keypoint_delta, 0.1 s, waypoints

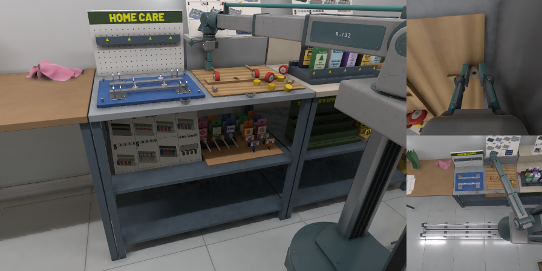R 32 371 1431, 0 100 0, -26 0 97, 20. Base. Camera 1202, 1 49 87, 100 -1 0

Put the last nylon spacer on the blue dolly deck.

R491468490494499519505499481
